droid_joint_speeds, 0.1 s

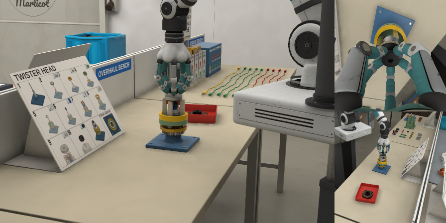R joints -2 18 116 0 46 -166, 528 20 183, 0 0 -100, -98 21 0, 28, tips 0 -22 145, 21 -7 146, 13 19 146, -11 17 145, -20 -6 145. Torso joints 745. Camera -504 1169 490, 66 -71 -24, -73 -68 1

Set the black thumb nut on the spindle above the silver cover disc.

[0.00, 0.00, 0.00, 0.00, 0.00, 0.00, 0.92, 0.000, 0.000, 0.000, 0.000, 0.000, 0.000, 0.000, 0.000, 0.000, 0.000, 0.000, 0.000, 0.000, 0.000, 0.000, 0.000]
